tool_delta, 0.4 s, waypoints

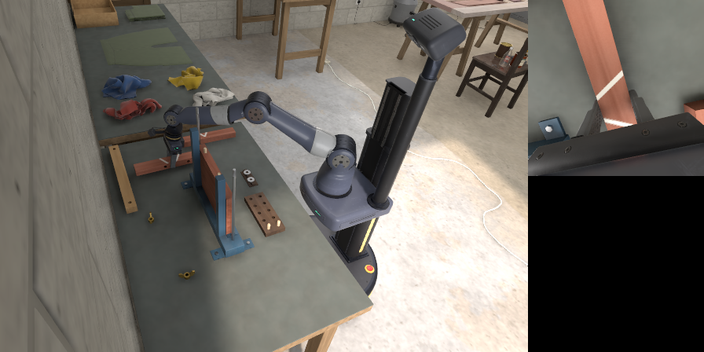R -329 1000 1185, -15 99 -7, -44 -1 90, 44. Base. Camera 1789, 5 67 75, 100 -7 0

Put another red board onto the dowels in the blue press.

R570496383495536536490 B500500500
